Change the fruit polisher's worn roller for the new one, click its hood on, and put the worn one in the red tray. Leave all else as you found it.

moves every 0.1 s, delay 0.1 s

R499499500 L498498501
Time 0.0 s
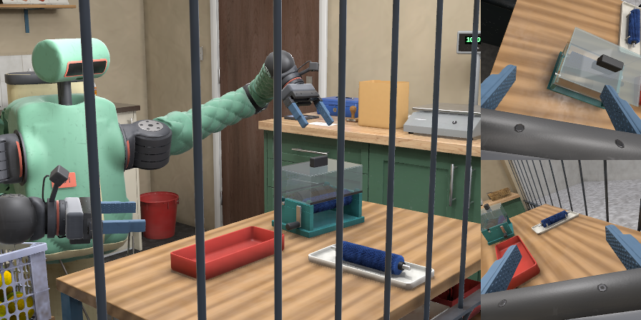C511 R454582546596507529529501404110e281577569 L555567716547573451432494427110e512563863

B498504500
R498498501 B494514500
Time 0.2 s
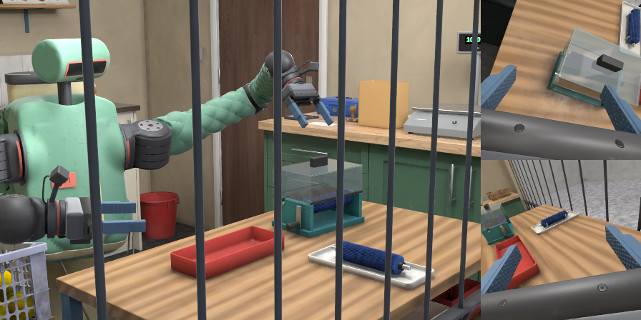C511 R454583546596507529529502404110e282577569 L555567716547573451432494427110e512563863

L500499502 B489527500
B485539500
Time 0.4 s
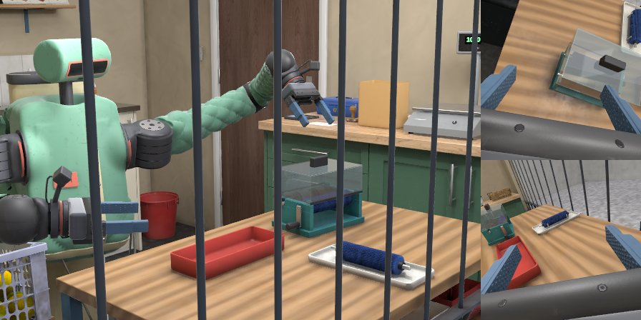C511 R456583548596507529529502404110e283577571 L557566718547573451432495427110e513563865

B481547500
B479551501
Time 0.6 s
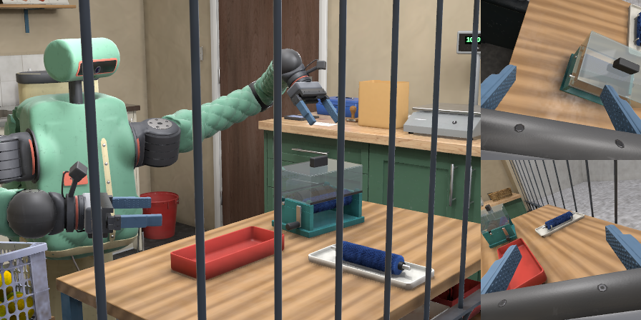C511 R463582557596507529529502404110e288577578 L563566727547573451432494427110e518563872

B480550501
B482545501
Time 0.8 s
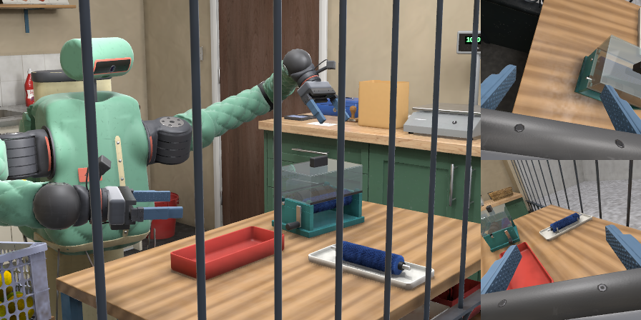C511 R471582567595507529529501404110e296577587 L571567737547573451432494427110e525563881

B485536500
B490523500
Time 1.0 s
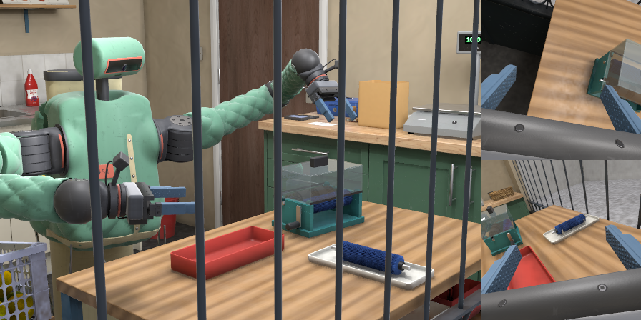C511 R477582575595508529529501404110e303577596 L578567745547573450432494427110e533563889

L496497498
hold
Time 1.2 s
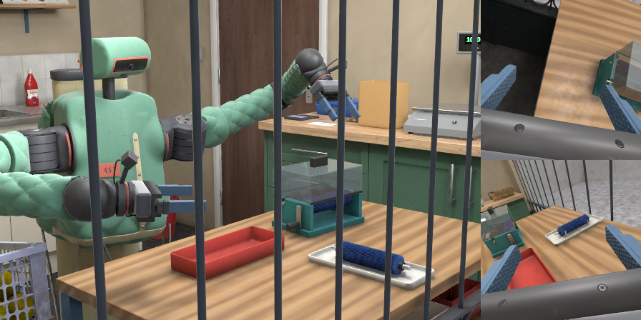C511 R479582578596507529529501404110e306577600 L580567748547573450432494427110e537563893

hold
hold
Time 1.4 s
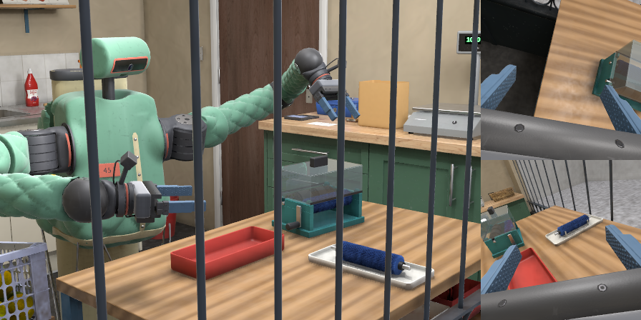C511 R479582577596507529529502404110e306578601 L580567747547573451432494427110e537563894

hold
hold
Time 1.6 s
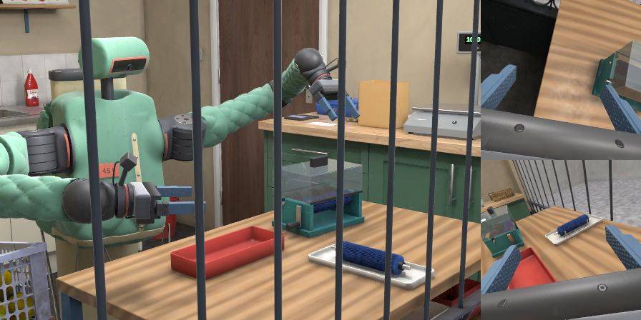C511 R479583577595507529529502404110e306577601 L580567747547573451432494427110e537563894

hold
hold
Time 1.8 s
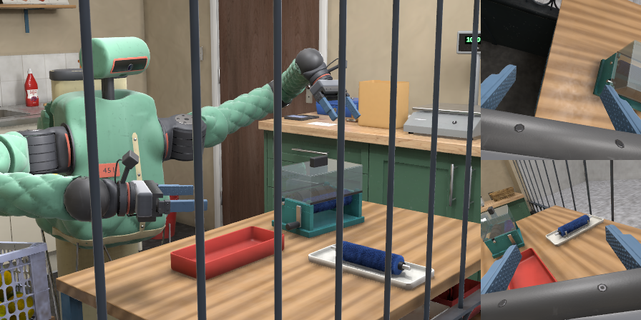C511 R480582578595507529529501404110e307577601 L580567748547573451432494427110e536563895

R501499507499499501500 L496499494
R505498516498498503491 L493499486500501499494
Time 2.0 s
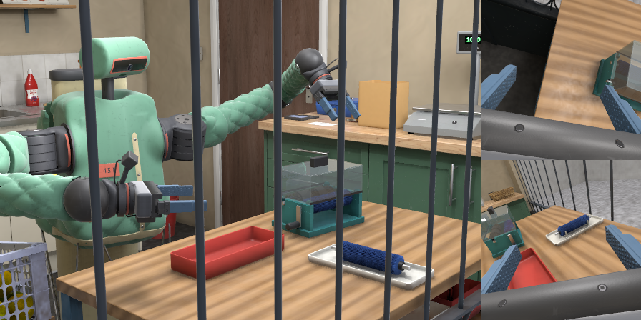C511 R479583577595507529529502404110e306577601 L580567747547573451432494427110e536563894

R511498530496496506500 L488500474500502499500
R515499541495495509483 L483501463500502499490
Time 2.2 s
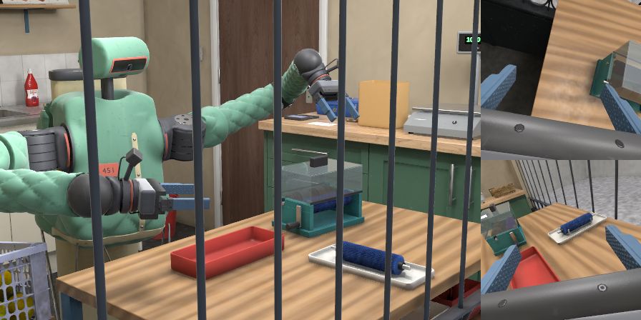C511 R481582582595511531531501405110e307575600 L578567743547573450431495427108e539563892

R518498548494494511500e522457500 L480502455501503499500
R518498549494493511493e526455501 L479502453501503499495
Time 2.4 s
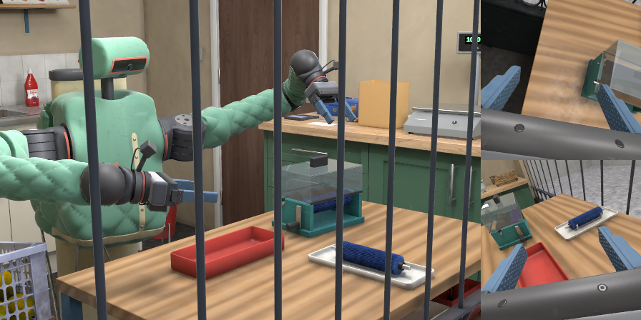C511 R485582591592519534535499406093e310569600 L574568734547573450430495428100e547564885

R516498547494493510500e527456503 L480502455500503499500
R514499543494494510500e527460504 L481501459500502499500
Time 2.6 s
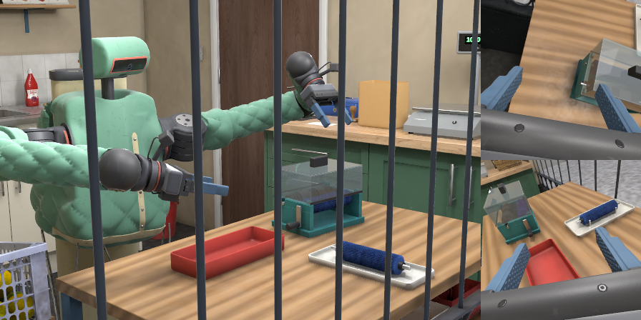C511 R489582600589526537539498408086e315558601 L571568726546573450429496430095e559568873

R513497541494495509492e529462505 L481500461500502499495
R513497540495495509500e531461507 L482500462500502499500
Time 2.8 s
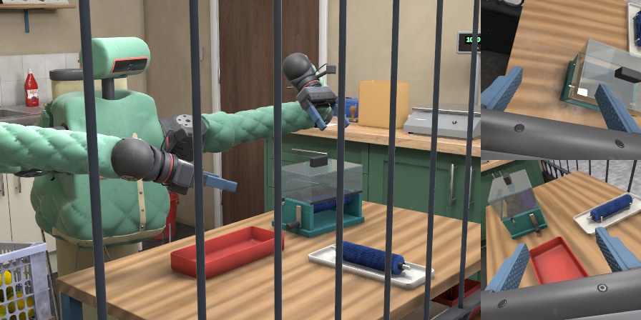C511 R492583609586534539543498410086e320550602 L568569718545573449428497431095e569575860

R513499539495495509493 L483501463500503498496e532531431
R515498543495494509500 L481502459500503498500e527526428
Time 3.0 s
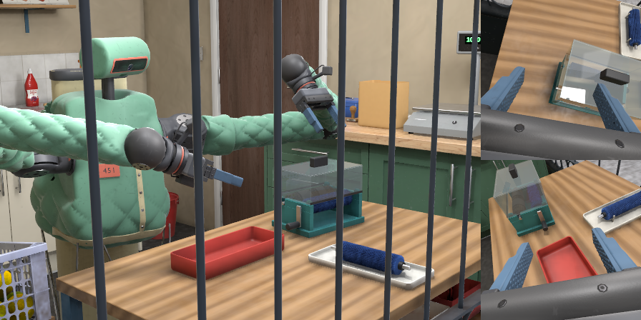C511 R496583619581542542547497412071e325541603 L563570707545573448426497432086e578583844

R516497549494493510492 L478501454500503498495e524525421
R517498551494493511500 L479502453501503499500e519524421
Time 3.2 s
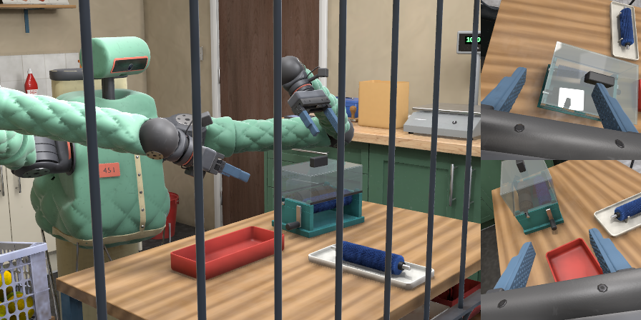C511 R500582629575549543551497414063e332532606 L559570698545572447425498434081e583588830

R518496550493493512493 L481501456501503499500e512516430
R516498549493494511500 L484500467
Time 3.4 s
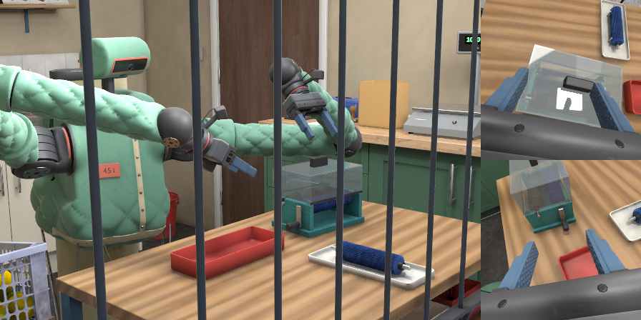C511 R504582639569557545556498417056e341522610 L555571688544572447423499436081e587593813

R515497547494494510500 L488499479499501499500
R511497535496495508500 L493498490
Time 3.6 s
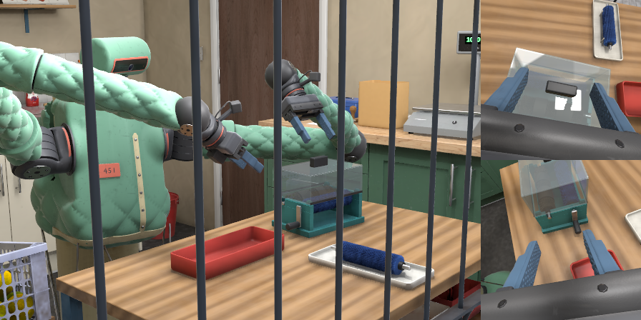C511 R508582650562565545560499420056e351512615 L552572681544572446423500437081e589595801

R507497523497497505500
R502498510498499502500
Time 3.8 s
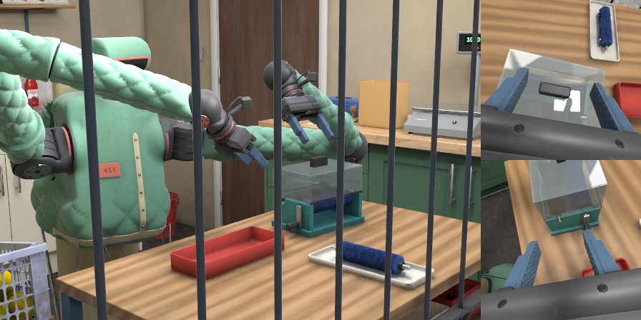C511 R511582656556570545562500422056e358506620 L551571680544572446422500437081e589596797

R499499504499499501497
R498499501500500500497
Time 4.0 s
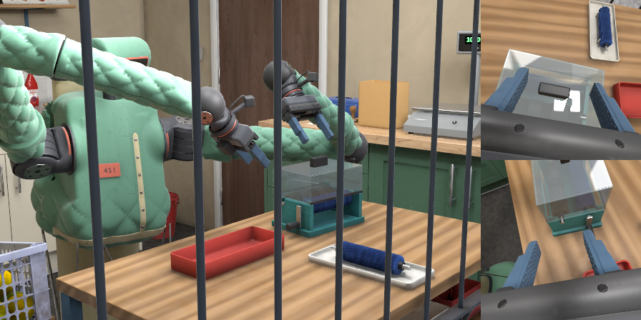C511 R511582658555571544563500422056e360504622 L551571680544572446422500437081e589596797

hold
hold
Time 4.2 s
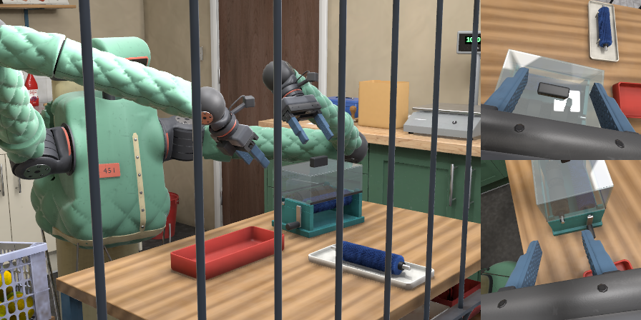C511 R511582658555571544563500422053e361504622 L551571679544572446422500437081e589596797

hold
hold
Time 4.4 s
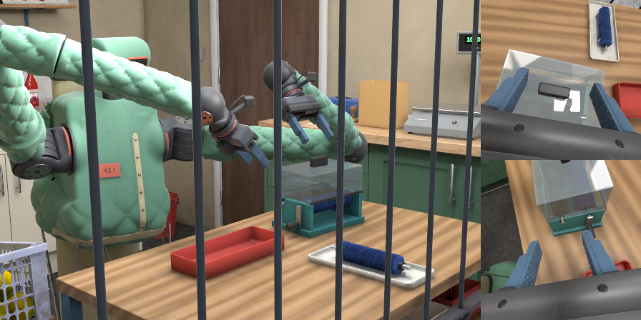C511 R511582658555571544563500422053e361504622 L551571680544572446422500437081e589596797

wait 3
L498498501
R498497501 L498497502
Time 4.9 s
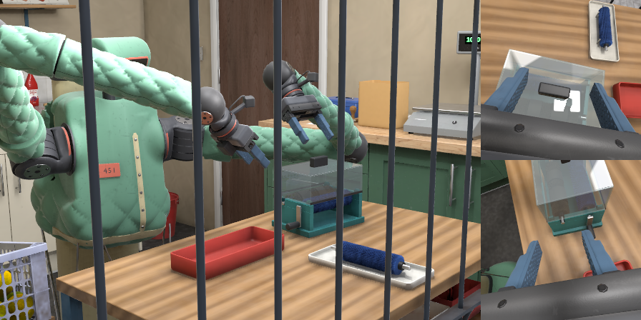C511 R511582658555571544563500422053e361504622 L551571680544572446422500437081e589596797

hold
hold
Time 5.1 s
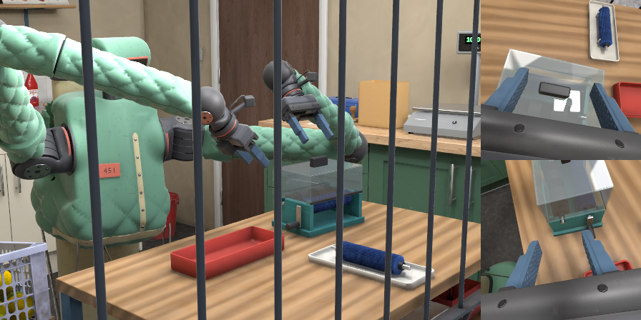C511 R511581658555571544563500422053e360504622 L551571680544572446422500437081e589596797

L498498500
hold
L499499499
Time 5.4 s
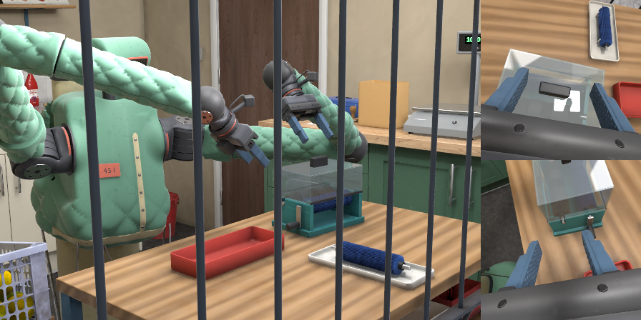C511 R511581658555571544563500422053e360504622 L551571680544572446422500437081e589596797

L502501497
L504505495
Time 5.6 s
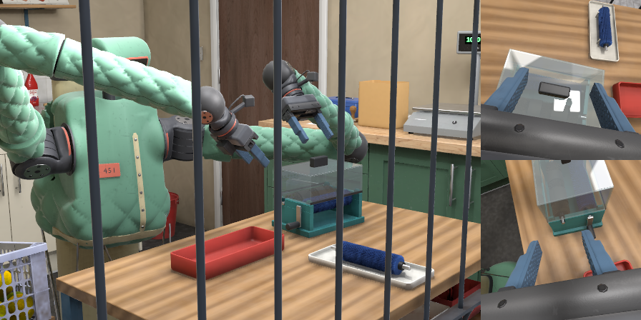C511 R511581658555571544563500422053e360504622 L551571680544572446422500437081e589596797

L507511492501500500500
L507516492
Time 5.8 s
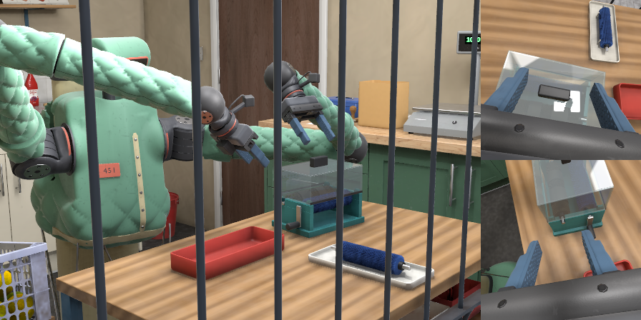C511 R511581658555571544563500422053e360504622 L552572679544572446422500437081e589596797

L503517495
L500515499
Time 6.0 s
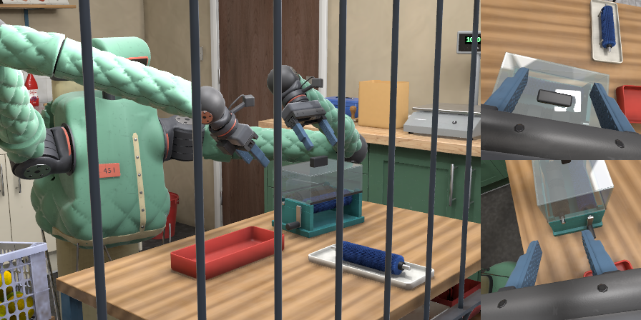C511 R511581658555571544563500422053e360504622 L554576677544572446422500437081e589598798

L498515500
L498515500
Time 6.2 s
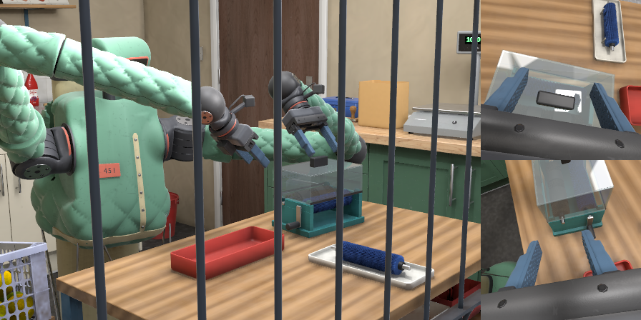C511 R511581658555571544563500422053e360504622 L555580676544572446422500437081e588599799

L499512500
L499510501
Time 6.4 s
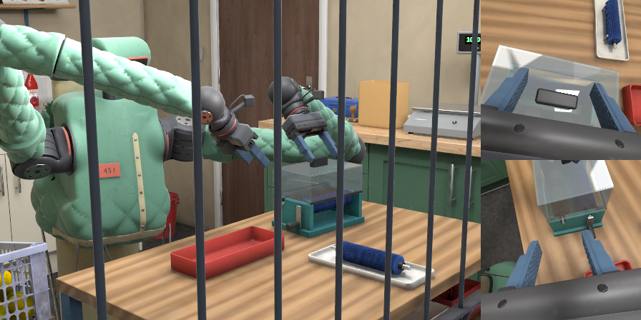C511 R511581658555571544563500422053e360504622 L555584676544572446422500437081e588600801

hold
hold
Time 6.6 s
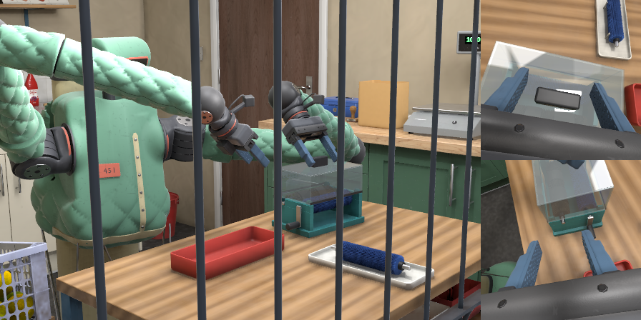C511 R511581658555571544563500422053e360504622 L555586676544572446422500437081e588601802

L498498500500500500460
L498499500500500500460
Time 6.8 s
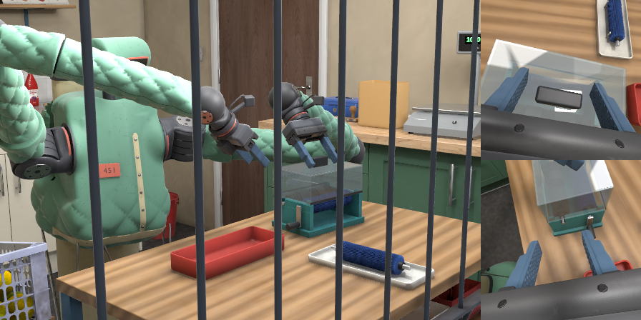C511 R511581658555571544563500422053e360504622 L555587676544572446422500437081e588601803

L499499500500500500460
L499498500500500500460
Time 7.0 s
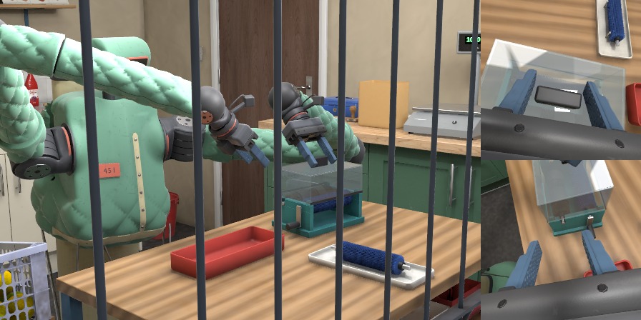C511 R511581658555571544563500422053e360504622 L555587676544572446422500437053e588601803

L498498500500500500490
L498495500500500500490
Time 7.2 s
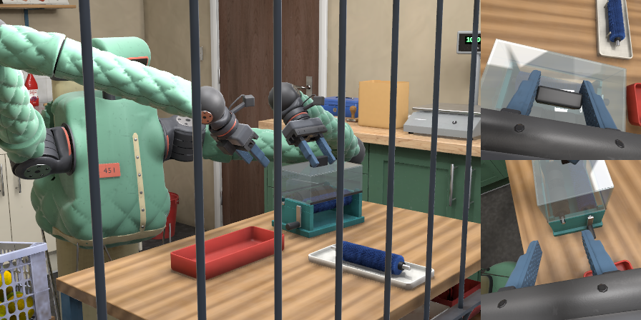C511 R511581658555571544563500422053e360504622 L555587676544572446422500437052e588601803

L498490500500500500490
L498481500
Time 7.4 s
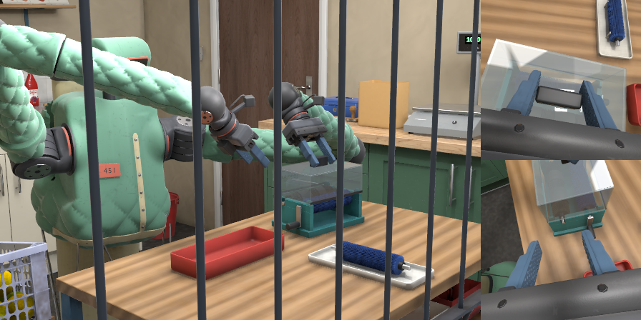C511 R511581658555571544563500422053e360504622 L555586676544572446422500437052e588601802

L499475500
R501499503 L503466503
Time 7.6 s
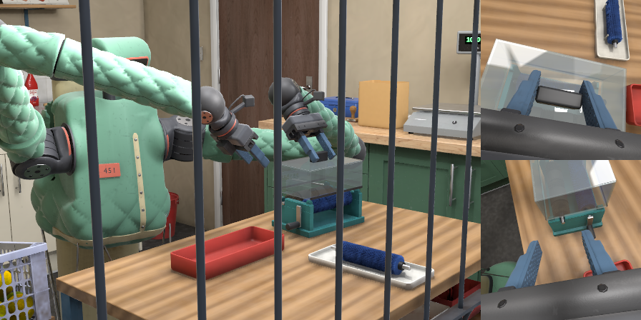C511 R511581658555571544563500422053e360504622 L555582676544572446422500437052e588600801

R505501506 L510460508
R513505513e525503502 L522465515
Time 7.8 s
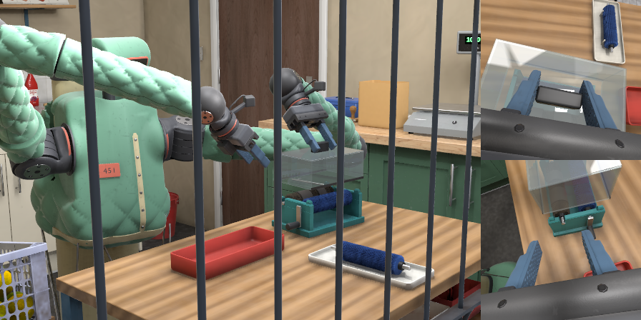C511 R512582659555571544563500422053e361504622 L556575677544572446422500437052e588599798

R522509520e536502505 L534479522
R529511526 L542492526
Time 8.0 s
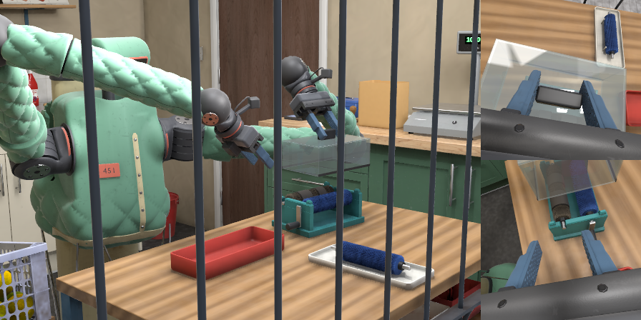C511 R516583662555571544563500422053e365503623 L562568680544572447422500437052e589596801

R532512529499500501500 L544496527
R533513529 L543498526
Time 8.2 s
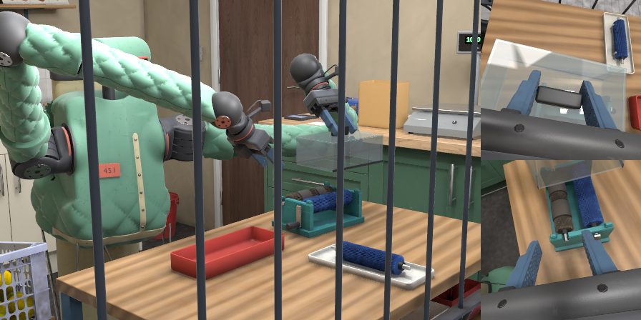C511 R521586666555571544563500422053e373503625 L569568685543572446422500437052e587594812

R534513530 L543497527500500499500
R534513529500500500500e550508514 L542497526
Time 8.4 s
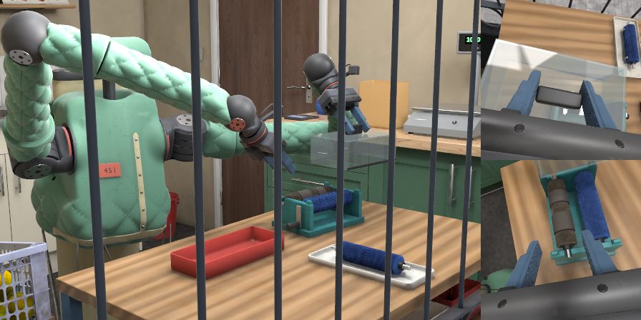C511 R530590674554572544563500422053e382502628 L582568691543572446422500437052e585592823

R534513529e551508517 L543497527
R532512528499500500500 L541497526
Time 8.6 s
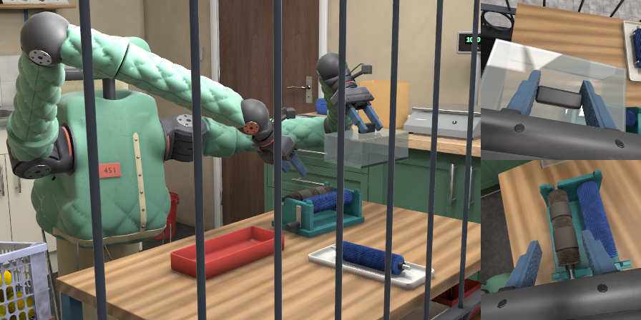C511 R538593680553572544563501422053e392503631 L591568697544572446422500437052e582589833

R529511526 L538497525
R523509521 L531497520
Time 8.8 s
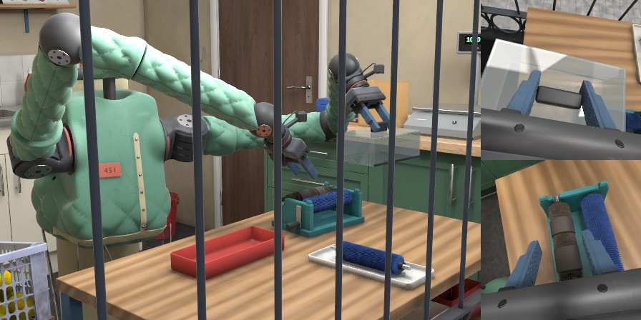C511 R546596686553573544563500423053e401504635 L601568702544572446422500437052e579585842

R514505513500500500500 L519497513
R507502507 L509497506
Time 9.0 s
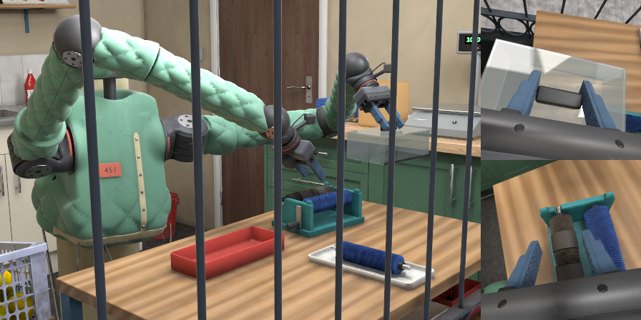C511 R550598690553573543563500423053e407505638 L607568706543572446422500437052e576582848

L502497502
L499497501
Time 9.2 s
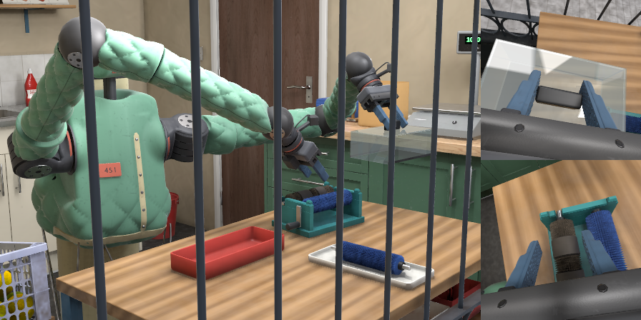C511 R552598691553573544563501423053e410506639 L609568707544572446422500437052e575581850

hold
hold
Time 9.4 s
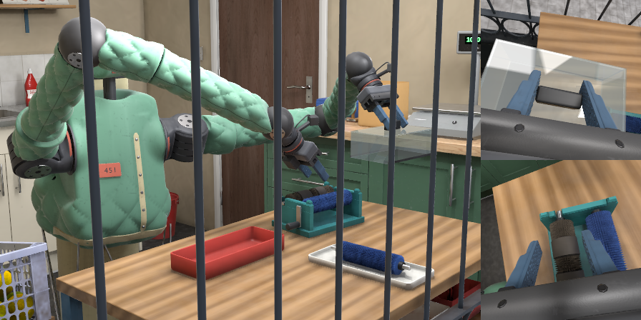C511 R552598691553573544563500423053e410506639 L609568707544572446422501437052e575581850

R499502501
R499509500
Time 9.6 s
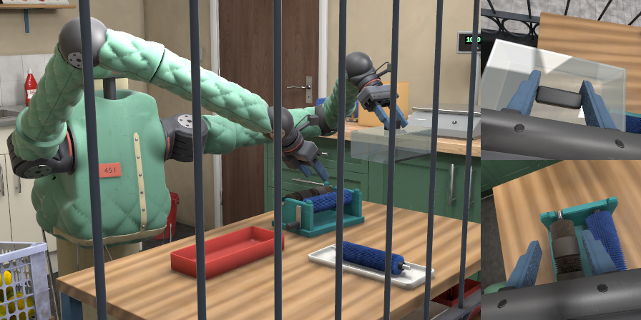C511 R552598691553573544563500423053e410506639 L609568707544572446422500437052e575581850

R498515500499500500500
R498518501
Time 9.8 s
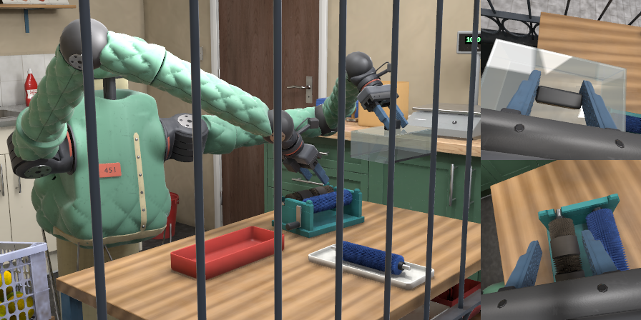C511 R552601691553573543563500423053e411507638 L609568707544572446422500437052e575581850

R498519501
R498519500
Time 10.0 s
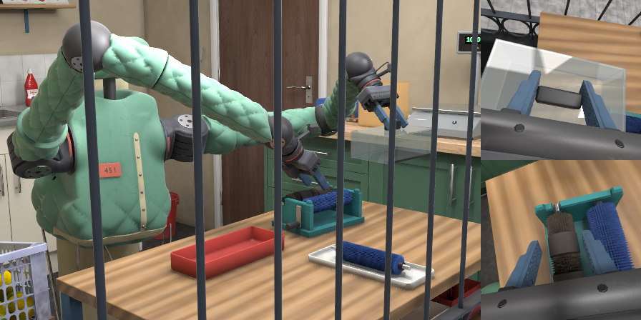C511 R552606691553573543563500423053e412508638 L609568707544572446422500437052e575581850

R498516500500501500500
R499513500
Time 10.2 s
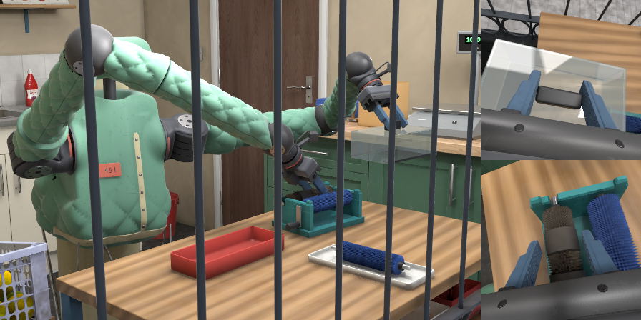C511 R552610691553573543563500423053e414510637 L609568707544572446422500437052e575581850

R499508501
hold
